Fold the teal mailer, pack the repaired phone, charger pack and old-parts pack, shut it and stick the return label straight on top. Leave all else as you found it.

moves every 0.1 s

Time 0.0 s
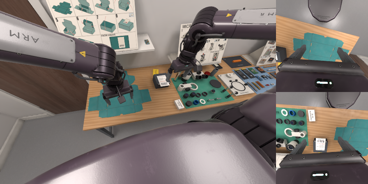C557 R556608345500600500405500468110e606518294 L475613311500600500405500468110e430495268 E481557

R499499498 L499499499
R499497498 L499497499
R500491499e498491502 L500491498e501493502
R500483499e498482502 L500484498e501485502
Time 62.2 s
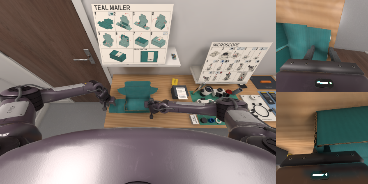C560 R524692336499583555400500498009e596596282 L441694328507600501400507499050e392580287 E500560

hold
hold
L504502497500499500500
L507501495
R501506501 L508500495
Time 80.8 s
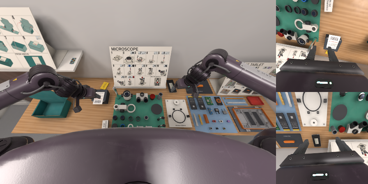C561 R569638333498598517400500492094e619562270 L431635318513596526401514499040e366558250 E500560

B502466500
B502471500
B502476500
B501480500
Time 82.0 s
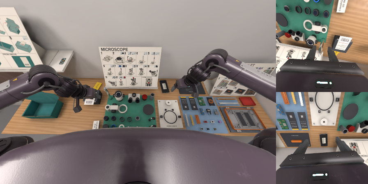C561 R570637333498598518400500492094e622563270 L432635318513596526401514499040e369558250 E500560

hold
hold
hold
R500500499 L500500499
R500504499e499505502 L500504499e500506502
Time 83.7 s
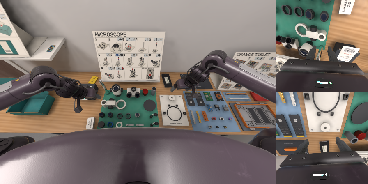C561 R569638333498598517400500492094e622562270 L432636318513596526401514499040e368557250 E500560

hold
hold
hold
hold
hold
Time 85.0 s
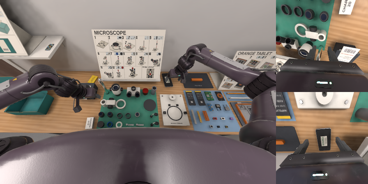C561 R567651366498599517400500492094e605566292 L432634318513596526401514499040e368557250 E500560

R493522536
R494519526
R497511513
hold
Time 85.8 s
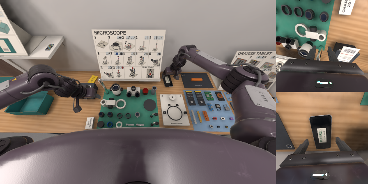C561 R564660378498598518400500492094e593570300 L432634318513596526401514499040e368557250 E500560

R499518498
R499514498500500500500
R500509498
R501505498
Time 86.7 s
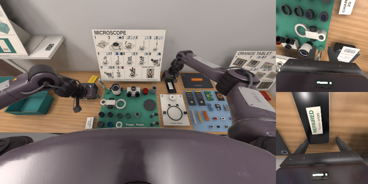C561 R564668377499599517400500492089e591573301 L432634318513596526401514499040e369557250 E500560

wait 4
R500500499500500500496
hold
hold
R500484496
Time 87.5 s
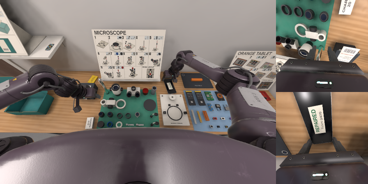C561 R564668377499599517400500492072e591573301 L432634318513596526401514499040e368557250 E500560

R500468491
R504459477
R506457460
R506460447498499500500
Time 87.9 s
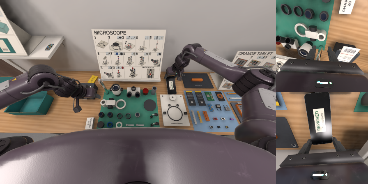C561 R565650370499598520400501492072e603567292 L432635317513596526401514499040e368557249 E500560

R503466441496497500500e531480474
R496472439496489500500e525472478
R487477441496481500500e520474480
R475481447497473500500e512483486
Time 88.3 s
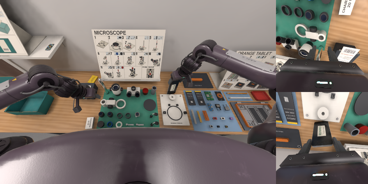C560 R563636346496598519403501477072e616556282 L432634318513596526401514499040e368557251 E500560

R464484453498467500500e505484495
R455490459498464500500e496486508
R448494468499463500500e485492521
R443497474500462500500e477491529
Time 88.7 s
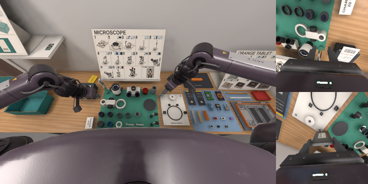C561 R544631329488599512428500431072e615551284 L432634318513596526401514499040e368557251 E500560

R441499477500462500500e470492535
R442500478500463500500e465496536
R444500479500464501500e462500533
R453500482500469501500e463499526
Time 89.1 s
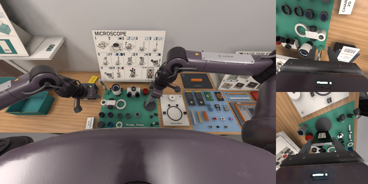C561 R521633320484599505471500404072e599550299 L432636318513596526401514499040e369558251 E500560

R464499485500477500500
R481498491500487500500
R495498497
hold
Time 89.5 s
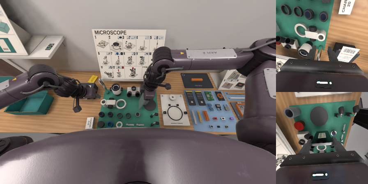C561 R508631315484599499501499400072e591548305 L432634318513596526401514499040e369557250 E500560

hold
hold
hold
R500499500
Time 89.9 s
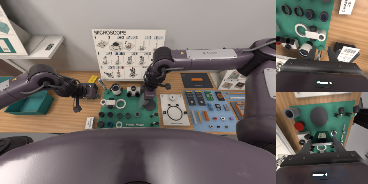C561 R508631315483599499500499400072e591548305 L432634318513596526401514499040e369557250 E500560

R501499500
hold
hold
hold
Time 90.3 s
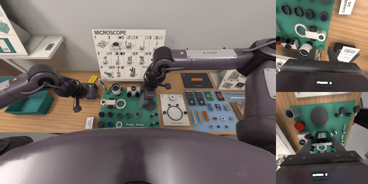C561 R508631316483599499500499400072e591548305 L432634318513596526401514499040e369557250 E500560

hold
R500502499
R500505499
R500506499
R500505499500500501490
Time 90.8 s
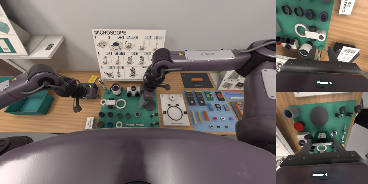C561 R508634316483599499500500400072e590549305 L432634318513596526401514499040e369557250 E500560

R500503499
hold
R501501499
R500503499
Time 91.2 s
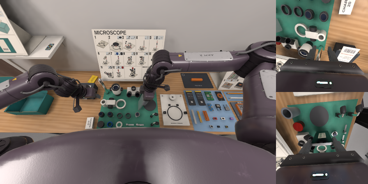C561 R508635316483598499500499400071e590550305 L432634318513596526401514499040e369557251 E500560

R500504499
R500504499
hold
hold
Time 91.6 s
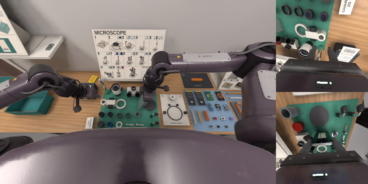C560 R507636316483599500500500400071e590551306 L432634318513596526401514499040e369557251 E500560

hold
R501502499500500500500
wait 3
R501494500
R502485500
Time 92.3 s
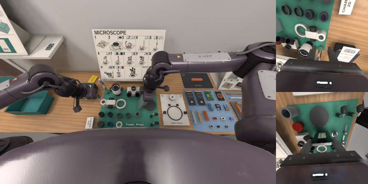C561 R507635316483599500500500400071e590551305 L432634318513596526401514499040e369557251 E500560

R502476499500500499500e499476500
R503470498500500497500e492463501
R503468497501500493500e484456502
R503469498501500490500e474452501
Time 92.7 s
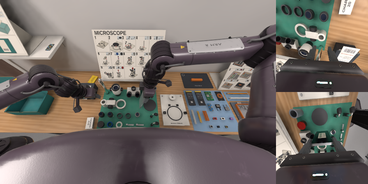C561 R508626316487599500500500400071e587537305 L432635318513596526401514499040e369557250 E500560

R503470498500500487500e466452500
R504471499500500485500e461454497
R504476499500500487500e464461493
R503481498500500490500e472471492
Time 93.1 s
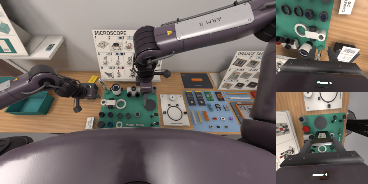C561 R510612315509600500500500400071e572517304 L432635318513596526401514499040e369558251 E500560

R503489498e484485495
R502496499
R502499500500500500500
hold
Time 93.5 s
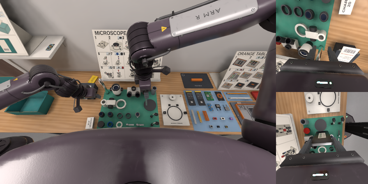C561 R510610315514599500500500400071e568513303 L432635318513596526401514499040e369558251 E500560

hold
R500499498 B500502500
B500506500
B500511500
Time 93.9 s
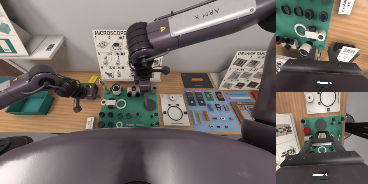C561 R510610315514599500500500400071e567513303 L432635318513596526401514499040e368558251 E500560

B499516500
B499521500
B499525500
B499528500
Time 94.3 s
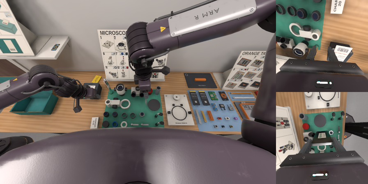C561 R510610315514599500500500400071e567513303 L432635318513596526401514499040e368558251 E500560

B499532500
B499536500
B499539500
B499542500
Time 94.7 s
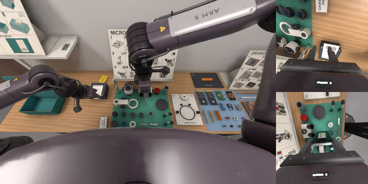C561 R510610315514599500500500400071e567513303 L432635318513596526401514499040e368558251 E500560

B499546500
B498549500
B498551500
B498553500
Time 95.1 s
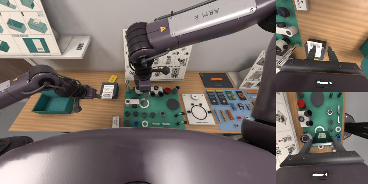C561 R510610315514599500500500400071e565513302 L432635318513596526401514499040e366557250 E500560

B498555500
B498557500
B498559500
B498560500
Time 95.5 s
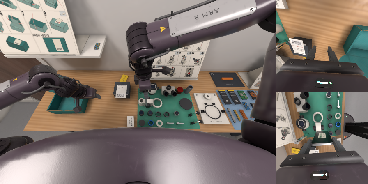C561 R510610315514599500500500400071e567513303 L432635318513596526401514499040e369558251 E500560

B498561499
B498561499
B498561500
B498561500
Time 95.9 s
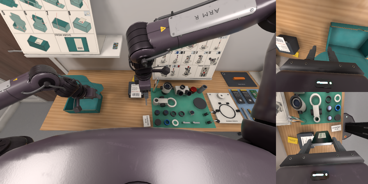C561 R510610315514599500500500400071e568513303 L432635318513596526401514499040e369558251 E500560

B498561500
B498560500
B498558500
B498557500
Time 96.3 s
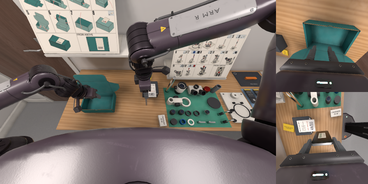C561 R510610315514599500500500400071e568513303 L432635318513596526401514499040e369558251 E500560

B499555500
B499553500
B498551500
B498548500
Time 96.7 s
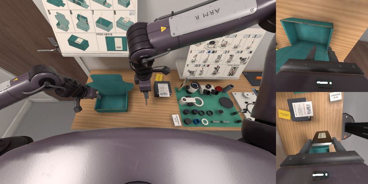C561 R510610315514599500500500400071e568513302 L432635318513596526401514499040e369558251 E500560

B498545500
B499542500
B499539500
B499535500
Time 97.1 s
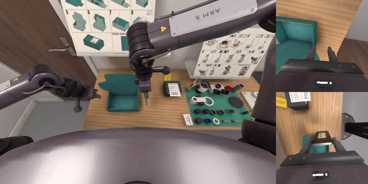C561 R510610315514599500500500400071e569513303 L432635318513596526401514499040e369558251 E500560

B499531500
B499527500
B499523500
B499519500
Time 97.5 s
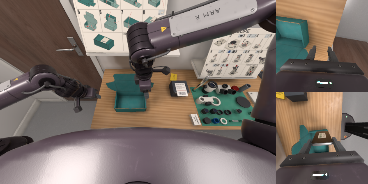C561 R510610315514599500500500400071e568513302 L432635318513596526401514499040e368558251 E500560

B500514500
B500510499
B500506499
hold
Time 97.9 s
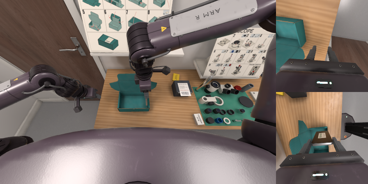C561 R510610315514599500500500400071e569513302 L432635318513596526401514499040e369558251 E500560

hold
R500505505e492498500
R497512512e486497501
R496520514e485504505
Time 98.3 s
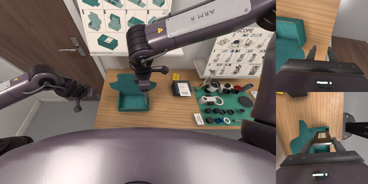C561 R510611317514599500500500400071e565512303 L432635318513596526401514499040e369558251 E500560

R497527512501499500500e487513509
R499532507e492521512
R501532501e495525512
R502527498e495520509
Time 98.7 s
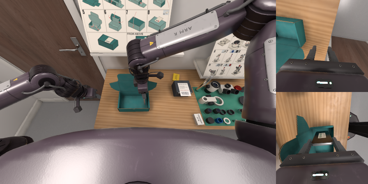C561 R508624322514599500501500400071e562520307 L432635318513596526401514499040e369558251 E500560

R501521498
R500515499
R501512498
R501509499
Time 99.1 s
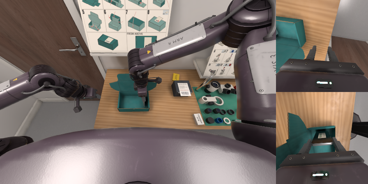C561 R508634322514599500501500400071e560525309 L432635318513596526401514499040e369558251 E500560

R501506499500500500508
hold
R500501499
R494502499500500501500
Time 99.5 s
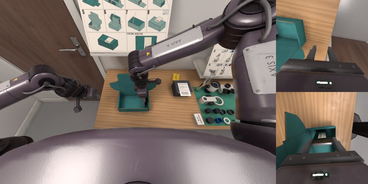C561 R508636322514599500501500400072e559526310 L432635318513596526401514499040e369558251 E500560

R488503499500500502500
R483505499500500503500
R480507499500500503500
R480509498500500503500
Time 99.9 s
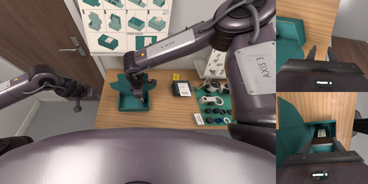C560 R502637322512599500501500400072e555529311 L432635318513596526401514499040e369558251 E500560

R480511498500500504500
R480513498500500504500e486510502
R481515498500500504500
R482516498500500504500
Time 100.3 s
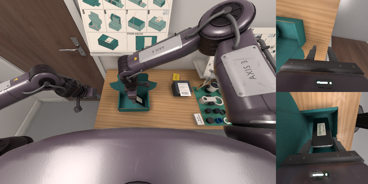C561 R492643321506600500501500400072e549533312 L432635318513596526401514499040e369558251 E500560

R483515499500500504500
R484516499500500504500
R485518499500500504500
R487519498500500504500
